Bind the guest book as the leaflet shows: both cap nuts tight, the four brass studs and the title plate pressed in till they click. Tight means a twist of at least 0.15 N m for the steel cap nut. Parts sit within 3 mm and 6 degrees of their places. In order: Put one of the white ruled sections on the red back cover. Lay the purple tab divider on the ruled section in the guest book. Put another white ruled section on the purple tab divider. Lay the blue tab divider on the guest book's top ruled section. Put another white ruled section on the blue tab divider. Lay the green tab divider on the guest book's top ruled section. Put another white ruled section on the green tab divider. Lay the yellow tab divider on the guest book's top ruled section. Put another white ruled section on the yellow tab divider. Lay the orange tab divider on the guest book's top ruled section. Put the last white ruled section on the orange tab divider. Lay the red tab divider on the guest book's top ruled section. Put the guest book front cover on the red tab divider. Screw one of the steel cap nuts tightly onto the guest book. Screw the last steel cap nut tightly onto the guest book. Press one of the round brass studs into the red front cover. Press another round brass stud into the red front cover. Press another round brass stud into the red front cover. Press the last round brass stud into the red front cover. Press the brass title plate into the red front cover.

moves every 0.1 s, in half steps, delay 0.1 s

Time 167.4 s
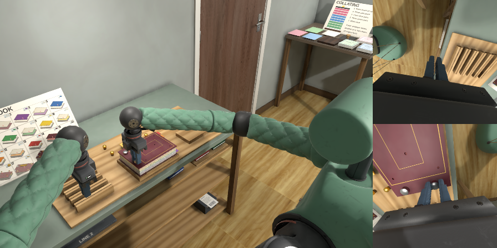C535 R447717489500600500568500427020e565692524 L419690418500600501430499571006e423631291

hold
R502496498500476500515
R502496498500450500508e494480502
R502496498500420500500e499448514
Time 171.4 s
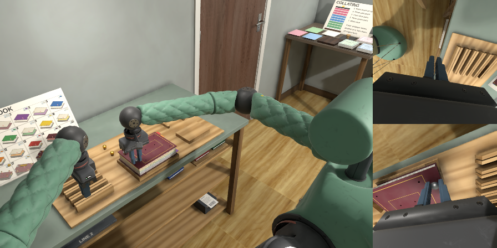C535 R447717489500600500415500447020e567667531 L419690418500600501430499571006e423631291

R504498500500612500500
R504498500500614500500
R504498500500614500500e489520491
R504498500500614500500
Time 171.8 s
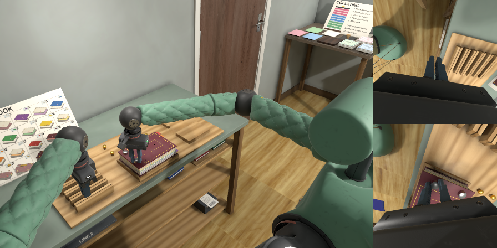C535 R447717489500600500403500524020e567669530 L419690418500600501430499571006e423631291

R504498500500612500500e489518491
R504498500500614500500
R504498500500612500500e489518491
R504498500500614500500
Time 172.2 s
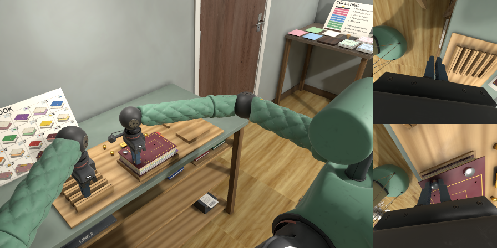C535 R447717489500600500451500587020e567672530 L419690418500600501430499571006e423631291

R504498498500612500500
R504498498500614500500e491520491
R504498498500612500500
R504498498500614500500
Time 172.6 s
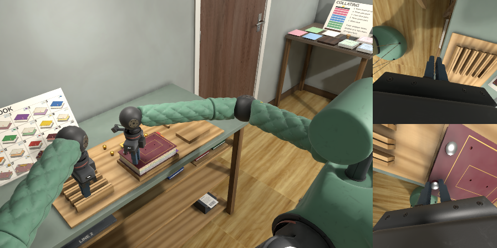C535 R447717489500600500528500596020e566675529 L419690418500600501430499571006e423631291

R504498498500614500500e489522489
R504498498500612500500
R504498498500614500500
R504498498500614500500
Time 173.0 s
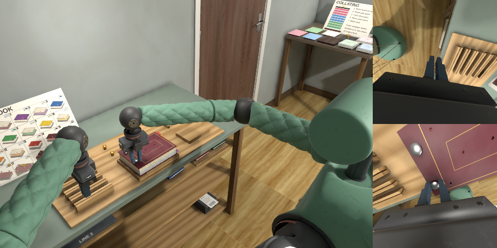C535 R447717489500600500589500546020e566678529 L419690418500600501430499571006e423631291

R504498498500616500500e489526487
R504498498500614502500
R504498498500612502500e489524487
R504498498498592500500
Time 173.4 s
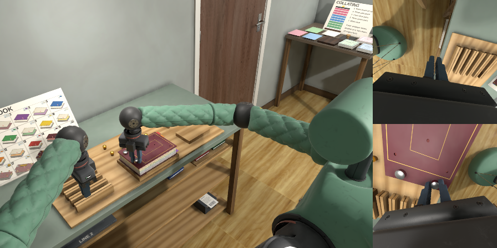C535 R447717489500600500594500467020e566683527 L419690418500600501430499571006e423631291

R504498498498566500500
R504498498500536500500
R504498498500514500500
hold
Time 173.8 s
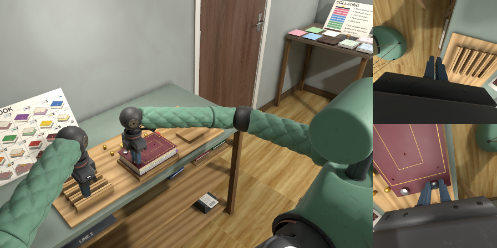C535 R447717489500600500567500426020e566687526 L419690418500600501430499571006e423631291

hold
R504496500500500500500
hold
hold
hold
R504496500500500500500
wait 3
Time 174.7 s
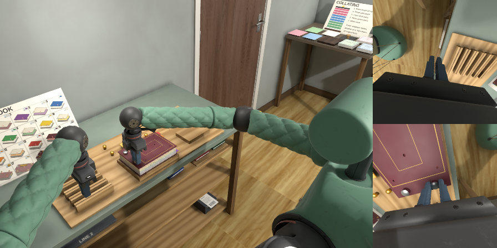C535 R447717489500600500565500424020e566687526 L419690418500600501430499571006e423631291

R504496500500494500515
R504498500500474500508
R504498498500450500500
R502498498500422500500
R502496500500400500500e492478501
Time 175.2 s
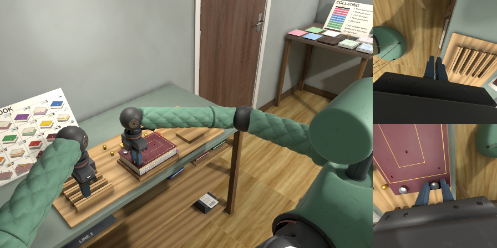C535 R447717489500600500577500436028e566686526 L419690418500600501430499571006e423631291

R502496500500388500500
R504496500500386500500
R502498500500388500500e494482500
R502496502500388500500
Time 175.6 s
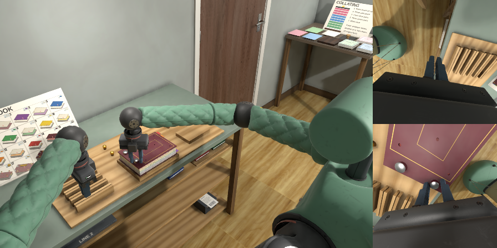C535 R447717489500600500600500507028e566682528 L419690418500600501430499571006e423631291

R502496500500386500500
R504496498500386500500e492484499
R502496500500384500500
R502496500500386500500
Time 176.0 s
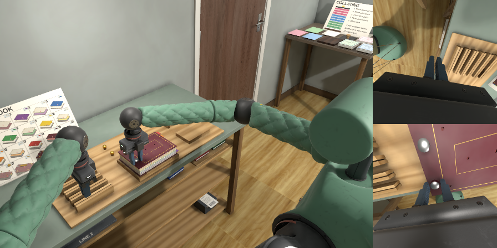C535 R447717489500600500564500577028e567677529 L419690418500600501430499571006e423631291

R502498498500388500500e492488497
R502496500500386500500
R504496502500388500500
R504498500500388500500e492490497
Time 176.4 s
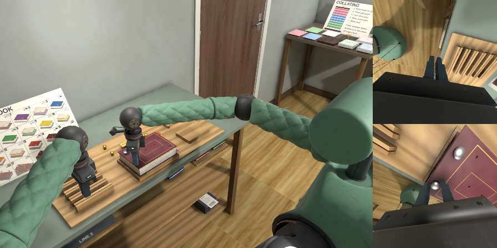C535 R447717489500600500488500599028e567673530 L419690418500600501430499571006e423631291

R504496500500388500500
R502496500500388500500
R502496500500384500500
R502496500500386500500e490490495
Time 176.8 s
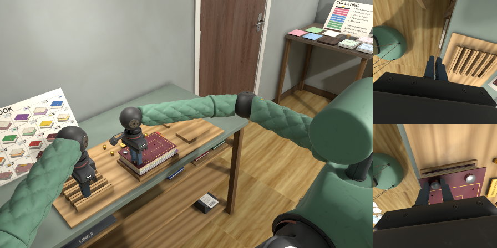C535 R447717489500600500420500560028e567671530 L419690418500600501430499571006e423631291

R504496500500386502500
R504496500500388502500
R504498500500386500500e490492495
R502498500502386500500
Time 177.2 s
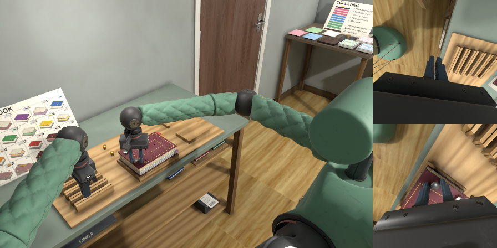C535 R447717489500600500401500484028e567669531 L419690418500600501430499571006e423631291

R502496500500386500500
R502496500500386500500
R502496500500386500500e492494495
R504496500500390502500
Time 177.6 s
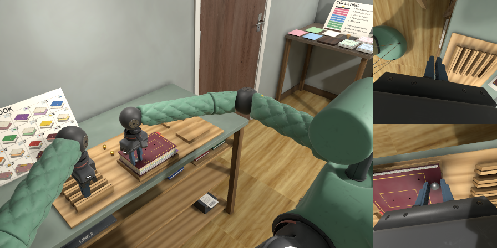C535 R447717489500600500444500417028e567667531 L419690418500600501430499571006e423631291

R504496500500408500500
R504498500500438500472
R502498500500486500500
R502496500500534500500e490506493
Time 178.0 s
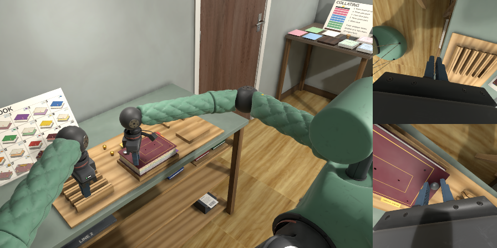C535 R447717489500600500505500400028e567665531 L419690418500600501430499571006e423631291

R502496498500574500500
R502496498500598502500e490512493
R502496500500614502500
R502496500500616500500e491516493
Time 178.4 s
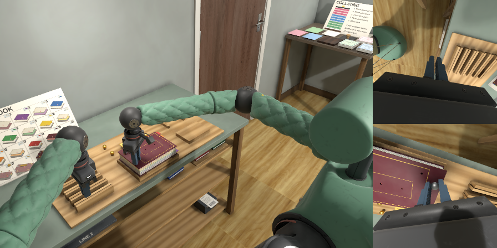C535 R447717489500600500463500407020e567666531 L419690418500600501430499571006e423631291

R502496500498614500500
R502496500500612500500e491512493
R504498500500612500500
R504498500500616502500
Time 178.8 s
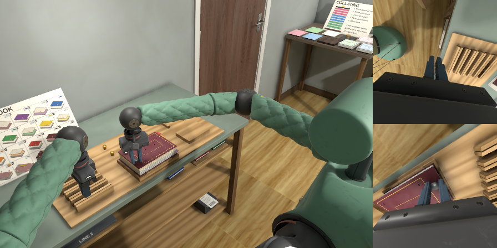C535 R447717489500600500407500462020e567668531 L419690418500600501430499571006e423631291

R504498500500612500500e487516491
R504498500500614500500
R504498500500614500500
R504498500500612500500e489518491
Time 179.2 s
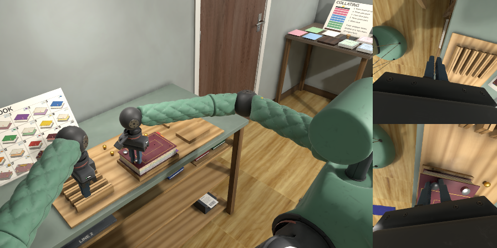C535 R447717489500600500409500542020e567670530 L419690418500600501430499571006e423631291

R504498500500614500500
R504498500500612500500
R506498500498614500500e489520491
R506498500498616500500
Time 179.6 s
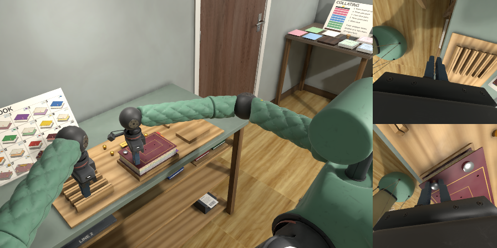C535 R447717489500600500466500594020e566673530 L419690418500600501430499571006e423631291

R506498500500612500500
R506498498500612500500e487520489
R506498498500614500500
R506498498498614500500
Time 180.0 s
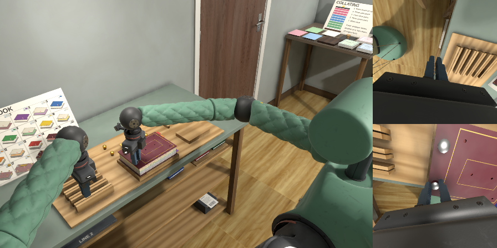C535 R447717489499600500545500589020e567676529 L419690418500600501430499571006e423631291

R506498498498616500500e487526487
R504498498498616500500
R504498498498614500500
R504498498498612500500e487524487
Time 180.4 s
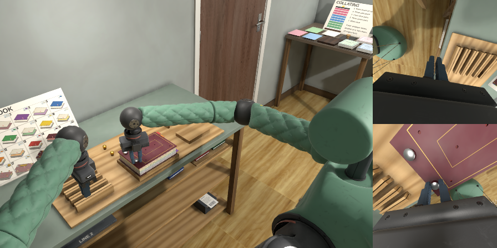C535 R447717489499600500596501528020e567680528 L419690418500600501430499571006e423631291

R504498498498614500500
R504498498500608500500
R504498498500592500500
R504498498498568500500e489516489
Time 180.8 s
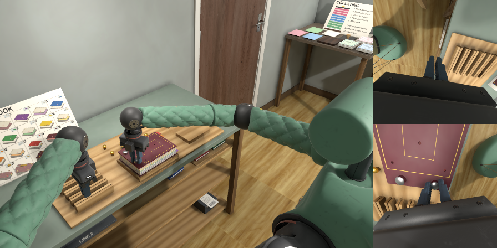C535 R447717489500600500588501452020e566685527 L419690418500600501430499571006e423631291

R504498498498536500500
R504498498500514500500
R504498498500502500500
hold
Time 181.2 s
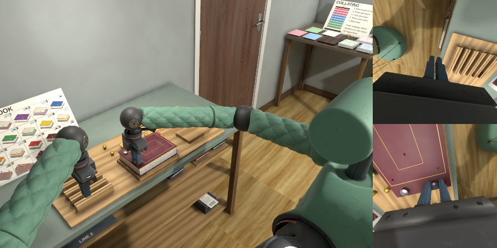C535 R447717489500600500568500426020e566686526 L419690418500600501430499571006e423631291

R504496500500500500500
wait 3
R504496500500500500500
hold
hold
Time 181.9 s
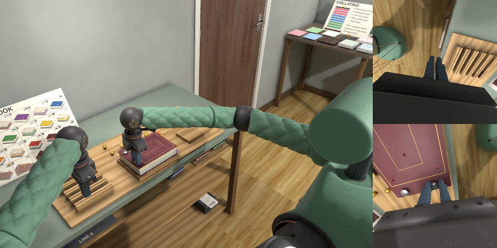C535 R447717489500600500567500426020e566686526 L419690418500600501430499571006e423631291

hold
R504496500500494500514
R504496498500474500508
R502498498500450500500
R502498498500422500500
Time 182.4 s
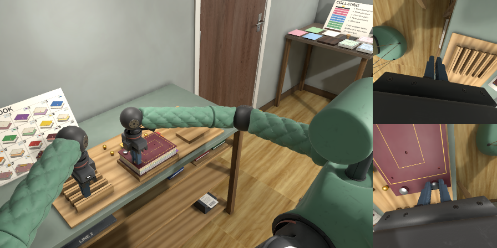C535 R447717489500600500575500434020e566686527 L419690418500600501430499571006e423631291

R504498498500400500500e492480501
R504498498500386500500
R504496498500384500500
R502496500500388500500e490480499
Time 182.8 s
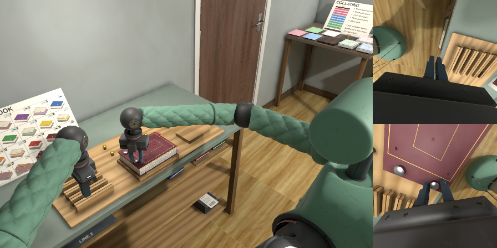C535 R447717489500600500600500498028e566682528 L419690418500600501430499571006e423631291

R502496500500386500500
R502496500500386500500
R502496500500386500500e490484497
R502496500500386500500
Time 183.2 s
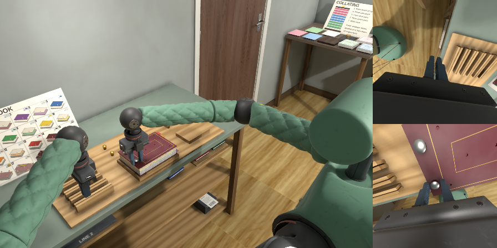C535 R447717489500600500570500572028e566678529 L419690418500600501430499571006e423631291

R504498500500388500500
R504498500500386500500e490486497
R502496500500388500500
R502494500500388500500
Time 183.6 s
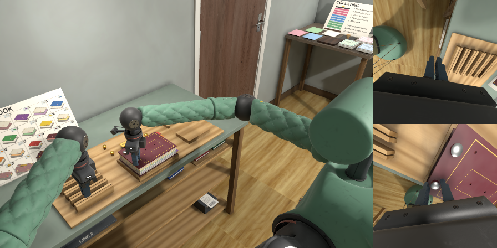C535 R447717489500600500497500600028e567674530 L419690418500600501430499571006e423631291

R504496500500388500500
R504496500500386502500e492492497
R502498500500386502500
R502496500500388500500e490490495
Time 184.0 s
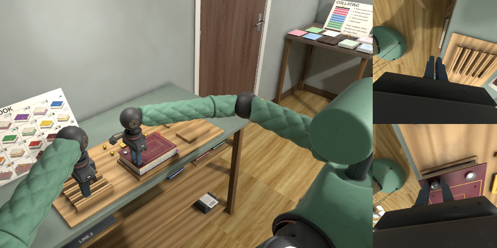C535 R447717489500600500426500567028e567672530 L419690418500600501430499571006e423631291

R502496500500386500500
R502496500500386500500e490490495
R504500500500388500500
R504496500500388500500
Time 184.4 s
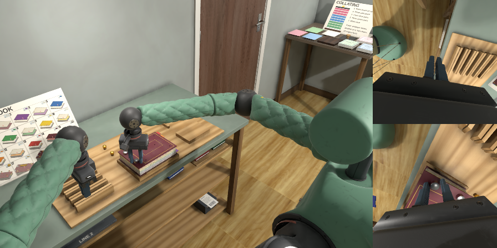C535 R447717489500600500400500493028e567669531 L419690418500600501430499571006e423631291

R504496500500386502500e490496495
R502496500500386502500
R502496500500386502500
R502498500500388500500e492496495
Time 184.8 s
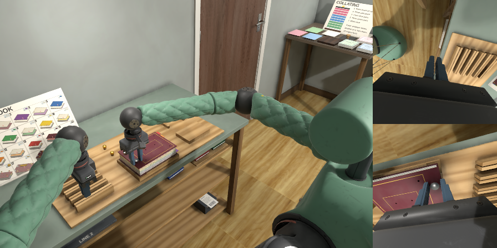C535 R447717489500600500437500422028e567667531 L419690418500600501430499571006e423631291

R504496500500392500500
R504496500500408500500
R502496500500436500472
R502496500500486500500
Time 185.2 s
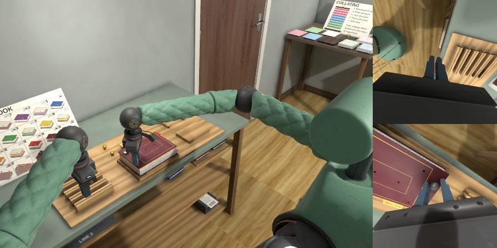C535 R447717489500600500501500400028e567665531 L419690418500600501430499571006e423631291

R502496500500532500500e490506493
R504498498500574502500
R504498498500600502500e492508495
R504498498500612500500
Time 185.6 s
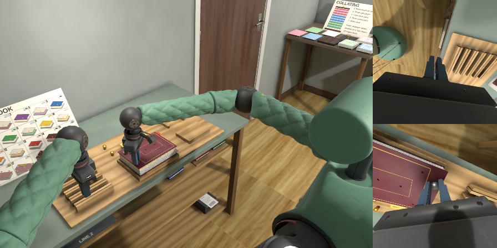C535 R447717489499600500473500404020e567665531 L419690418500600501430499571006e423631291

R504498498498616500500
R504498498498614500500
R504498498498614500500e491516493
R504498498500612500500
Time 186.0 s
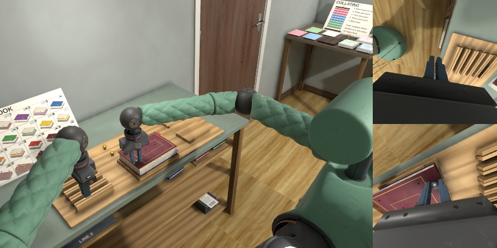C535 R447717489499600500411500454020e567667531 L419690418500600501430499571006e423631291

R504498498500614500500
R504498498498614500500e487518491
R504498498498614500500
R504498498498616500500
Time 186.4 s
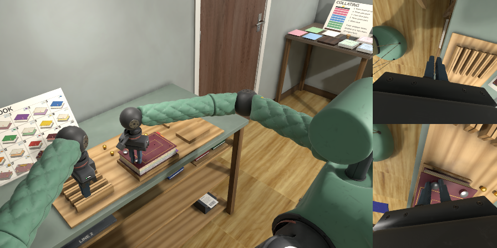C535 R447717489500600500405500531020e567669531 L419690418500600501430499571006e423631291

R504498498500614500500
R504498498500614500500e489518491
R504498498498616500500
R504498498498616500500
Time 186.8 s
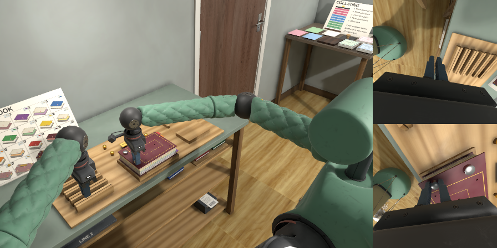C535 R447717489500600500458499591020e567672530 L419690418500600501430499571006e423631291

R504498498498614500500e491520491
R504498498498612500500
R504498498498614500500
R504498498498614500500e489524489
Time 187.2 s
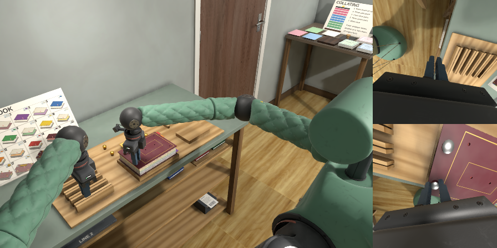C535 R447717489500600500536500593020e567675530 L419690418500600501430499571006e423631291

R504498498498614500500
R504498498498614500500
R504498498500614500500e491526489
R504498498500616500500
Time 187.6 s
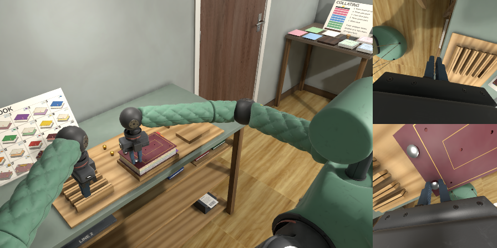C535 R447717489500600500592500538019e566679529 L419690418500600501430499571006e423631291

R504498498500614500500e489526487
R504498498498612500500
R504498498498610500500e489526487
R504498498500590500500
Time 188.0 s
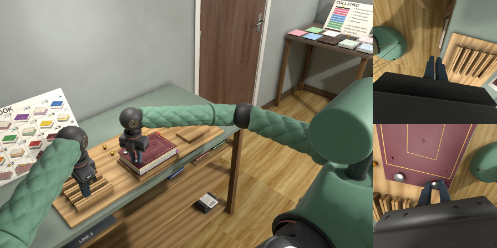C535 R447717489500600500592500461019e566683527 L419690418500600501430499571006e423631291

R504498498500568500500
R504498498500538500500
hold
hold
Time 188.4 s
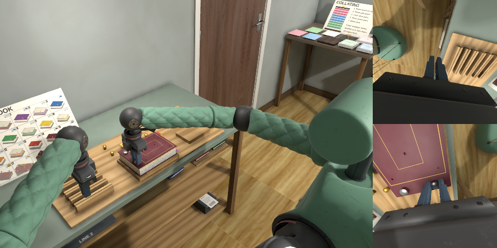C535 R447717489500600500568500427020e566686526 L419690418500600501430499571006e423631291

hold
R504496500
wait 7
R504498500500478500514
R504498498500452500508
R504498498500422500500
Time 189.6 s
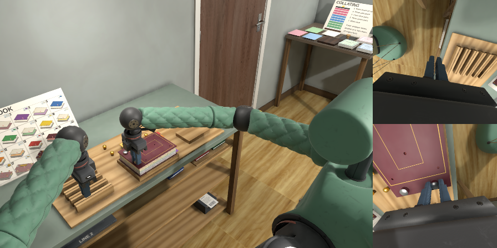C535 R447717489500600500572500431020e566686526 L419690418500600501430499571006e423631291

R504498498500400500500e494482500
R502498500500390500500
R502496502500388500500
R502498500500386500500e492478501
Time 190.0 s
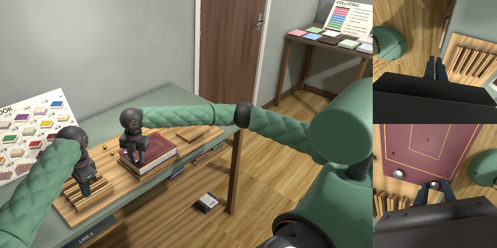C535 R447718489500600500599500488034e566682528 L419690418500600501430499571006e423631291

R502496502500386500500
R502496500500386500500
R502496500500388500500
R504496498500388500500e494484498
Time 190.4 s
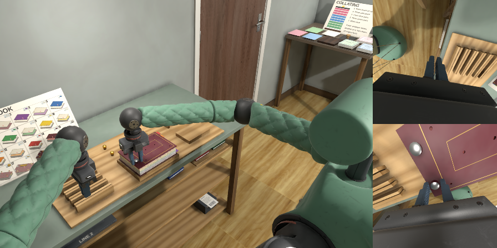C535 R447718489500600500577500563028e566678529 L419690418500600501430499571006e423631291

R504498500500388500500
R504496500500386500500
R502496500500388500500
R502496500500386500500e490484497
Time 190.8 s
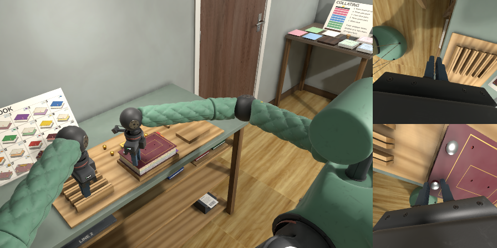C535 R447718489500600500509500600028e567675530 L419690418500600501430499571006e423631291

R502498500500384500500
R504496500500386500500
R504496500500388500500
R502496500500386500500e490490495
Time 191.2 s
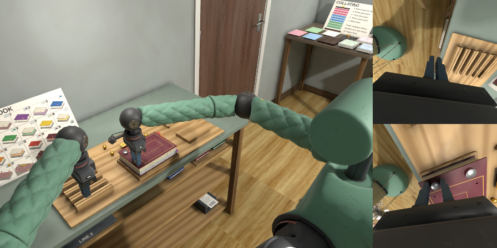C535 R447718489500600500434500575028e567671530 L419690418500600501430499571006e423631291

R502498500500386500500
R502496500500388500500
R504498500500386500500e490492495
R504496500500388502500
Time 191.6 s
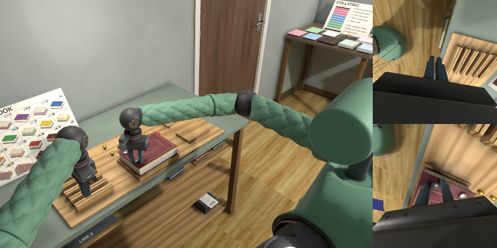C535 R447718489500600500400500503028e567669530 L419690418500600501430499571006e423631291

R504496500500386502500
R502498500500388500500
R502496500500388500500e488496493
R502496500500388500500
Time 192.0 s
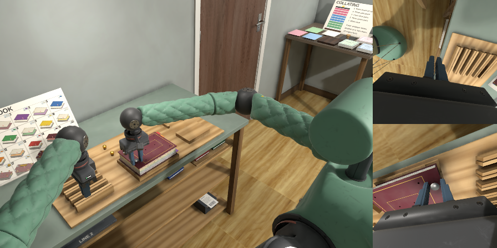C535 R447718489500600500428500430028e567667531 L419690418500600501430499571006e423631291

R504496502500390502500
R504498500500410500500e492500495
R502498500500436500472
R502496498500486500500
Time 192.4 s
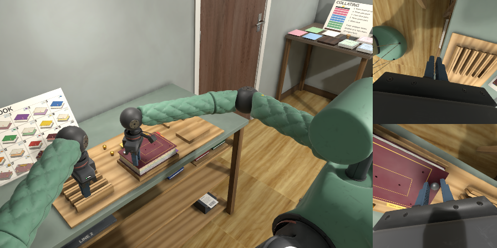C535 R447718489500600500495500400028e567665531 L419690418500600501430499571006e423631291

R502496500500534500500
R504496500500576500500e494510494
R504496500500602502500
R504496500500612502500e490514493
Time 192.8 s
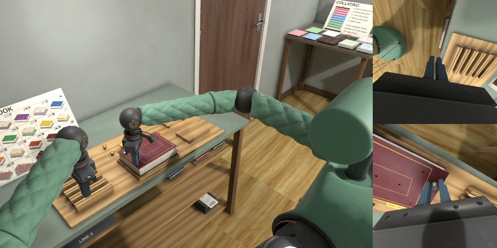C535 R447718489500600500481500402020e567666531 L419690418500600501430499571006e423631291

R504496500500614500500
R504496500498614500500e485510491
R504496500498612500500
R504496500500616500500
